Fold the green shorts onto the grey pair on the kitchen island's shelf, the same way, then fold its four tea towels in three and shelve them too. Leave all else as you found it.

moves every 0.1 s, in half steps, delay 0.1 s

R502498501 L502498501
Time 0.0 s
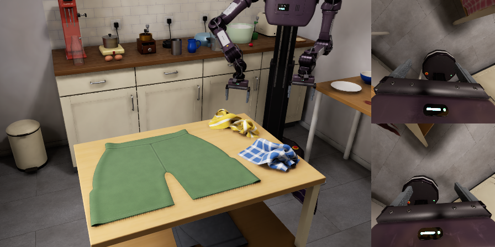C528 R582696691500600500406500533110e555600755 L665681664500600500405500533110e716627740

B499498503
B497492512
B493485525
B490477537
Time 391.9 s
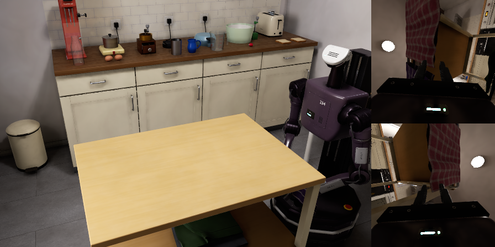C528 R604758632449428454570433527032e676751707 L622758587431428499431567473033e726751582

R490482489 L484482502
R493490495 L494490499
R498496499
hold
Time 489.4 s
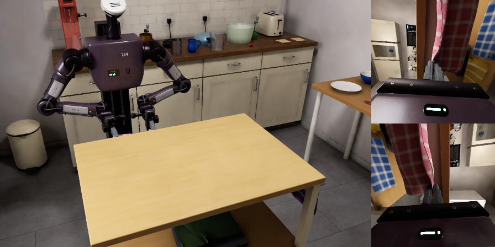C528 R419709601545514412505401487003e316688655 L464709619529514405495599513003e500686730

R499538502e500540500 L499538502e500540500
R499540502e500540500 L499540502e500540500
R499540502e500540500 L499540502e500540500
R499538502e500540500 L499538502e500540500
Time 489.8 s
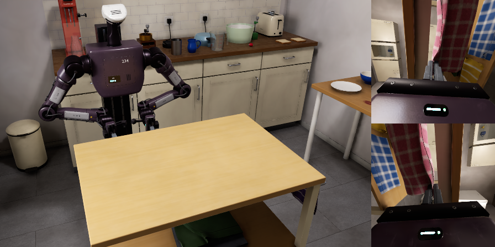C528 R419718601545514412505401487003e316697655 L464718619529514405495599513003e500695730

R499538502e500540500 L500538500e500540500
R500538500e500540500 L500538500e500540500
R500540500e500540500 L499540502e500540500
R499540502e500540500 L499540502e500540500
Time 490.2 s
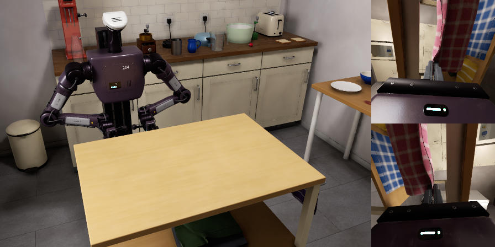C528 R419727601545514412505401487003e316706655 L464727619529514405495599513003e500704730

R499540502e500540500 L499540502e500540500
R499538502e500540500 L499538502e500540500
R499536502e500540500 L499536502e500540500
R499538502e500540500 L500538500e500540500
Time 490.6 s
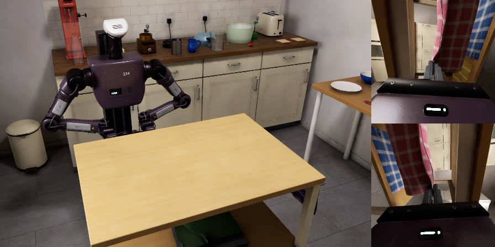C528 R419737601545514412505401486003e316715655 L464737619529514405495599513003e500713730

R500540500e500540500 L500540500e500540500
R500538500e501540498 L499538502e500540500
R499538502e501540498 L499538502e500540500
R499538502e500540500 L499538502e500540500
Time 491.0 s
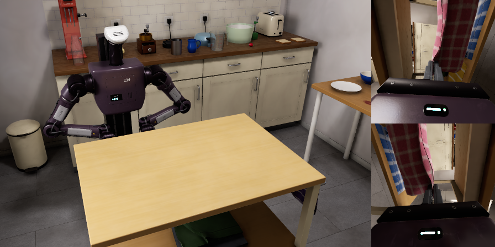C528 R419745601545514412505401486003e316724655 L464746619529514405495599513003e500722730

R499540502e500540500 L500538500e500540500
R500536500e500540500 L500536500e502540501
R500530500e498540499 L499532502e503540499
R499524502e498536499 L499524502e503534499
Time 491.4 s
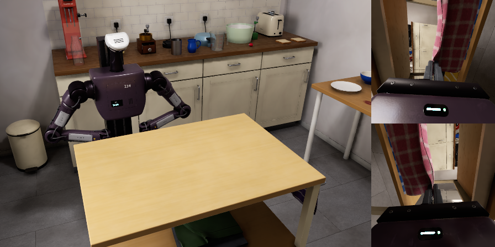C528 R419752601545514412505401486003e316732655 L464753619529514405495599513003e500731730

R499518502e498524499 L499516502e502524501
R499510502e500512500 L500510500e500512500
hold
R500502500
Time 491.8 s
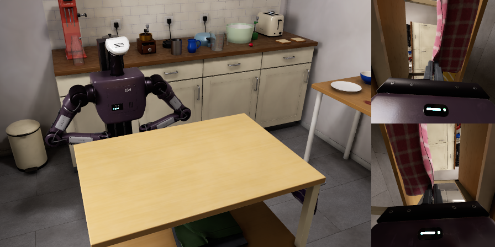C528 R419755601545514412505401487003e316736655 L464755619529514405495599513003e501734730

L499500502
hold
R499500502
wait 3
R503498484500502500500 L504500482
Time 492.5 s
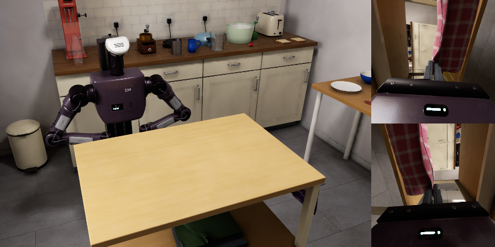C528 R419755601545514412505401487003e316736655 L464755619529514405495599513003e501734730

R505498463 L509500460500502500500
R510498441499504502500 L512498438500504500500
R512498427499508502500 L515498421500506500500
R513498421499508502500 L516496413499506502500
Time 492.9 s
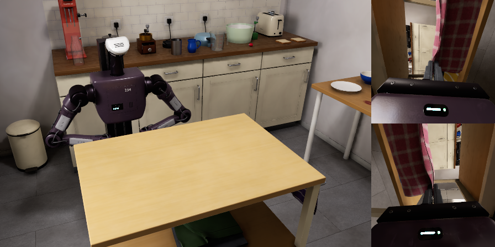C528 R421755591543514411505401487003e320738651 L466755608527514405495599513003e501737723

R512498422499506502500 L516496413499506502500
R512496422500506500500 L515496415
R515496421500506500500e529506463 L515496415500506500500
R515498419499506502500e532506462 L516498413
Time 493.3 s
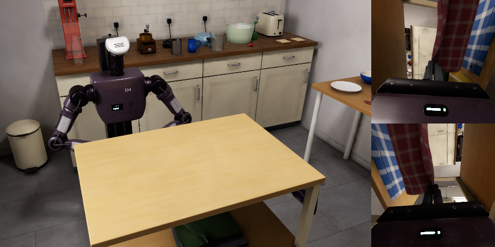C528 R424755571537514408505401487003e326740644 L471755586523513404495599513003e501739711

R515498419501508503500e535506465 L518498414501506503500
R516498418501508503500 L518498414501506503500
R517498416501506503500 L518498414502506501500
R517498416504506502500 L520498415504506502500e501494437
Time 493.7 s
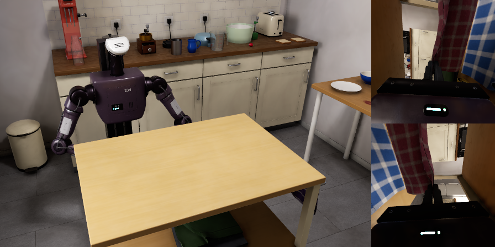C528 R428755554532514406506401487003e334741636 L474755569520514403495599513003e501739698

R517498416504506502500 L519498417503506503500e499492436
R520498415501506503500 L517498416e492492438
R517498416501506503500 L517500416502504501500
R513500414503506503500 L513502414504504502500
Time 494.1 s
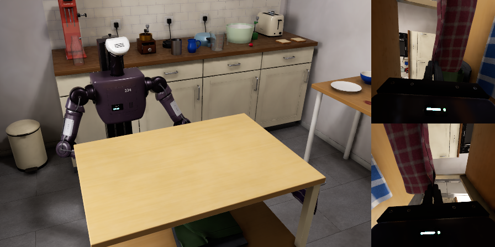C528 R432755535527516405506401485003e345740628 L478755550516516403494599515003e500737684

R512504418505506504500 L510504417506504502500
R505504434506504502500 L504504432506502502500
R500502454504502502500 L501502452506500502500
R499500478502500501500 L499500478
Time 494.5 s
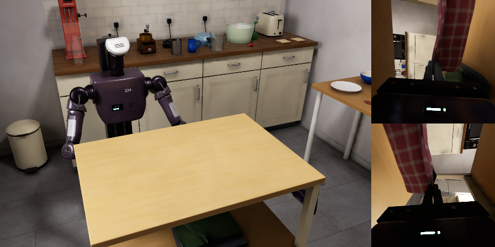C528 R434756518523520405507402481003e352738622 L481756533514519403493598518003e495734672

hold
hold
hold
hold
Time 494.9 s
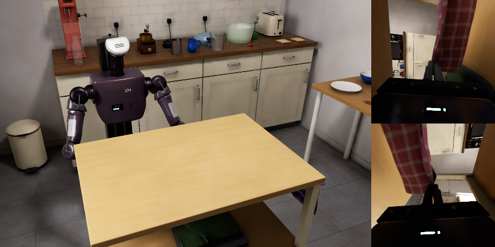C528 R434756516523520405507402481003e353738622 L481756531514520403493598519003e495734671

hold
hold
hold
hold
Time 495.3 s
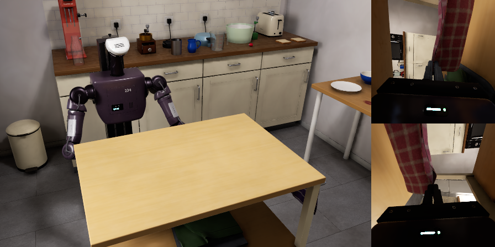C528 R434756516523520405508402481003e353738622 L481756531514520403493598519003e495734671

hold
hold
hold
hold
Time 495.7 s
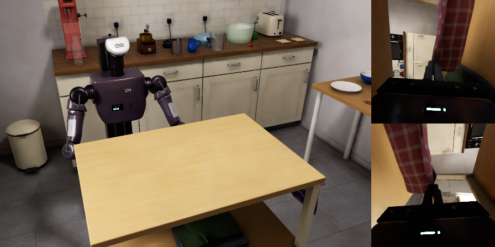C528 R434756516523520405508402481003e353738622 L481756531514520403493598519003e495734671

R500500489502500501500 L500500491
R501502478504500502500 L498504480502500501500
R500506465504500502500 L498506469504502502500
R501510457506500502500 L499508462505502504500
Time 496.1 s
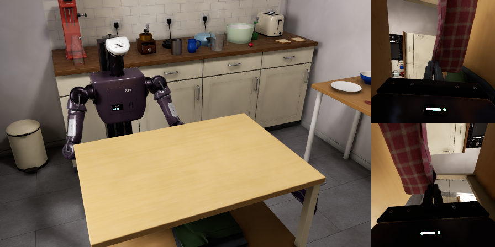C528 R434757513523522405508402479003e355737620 L480757528514521403492598520003e492733667

R502512455507500503500 L500512461507500505500
R499518456507500503500 L499518462507500503500
R502528461511500505500 L501526463509500504500
R502534470515500506500 L502536470513500506500
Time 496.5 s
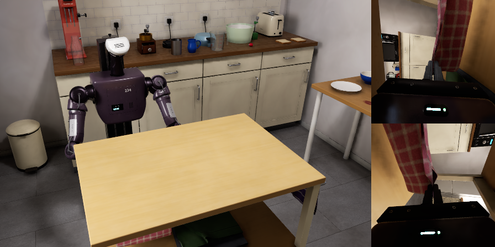C528 R434762501522529407511404473003e361734616 L480762518513527405489596526003e487729658

R499542487517500505500 L497544488517498505500
R496548505519498506500 L493548506521498507500
R489546519518496508500 L491546520521498507500
R487544529519498506500 L491544531519498506500
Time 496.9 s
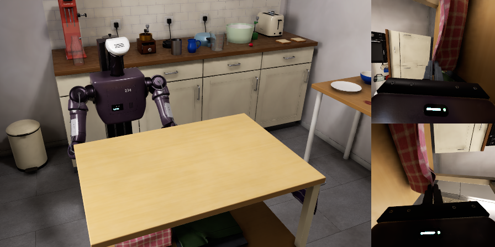C528 R434771500521540411515409462003e362733615 L480771517512539409485591538003e483727654

R487538536517498505500 L488540538517498505500
R485534539517498505500 L485534539517498505500
R482532540517498505500 L484532541515498505500
R484532541515498505500 L484530541515498505500
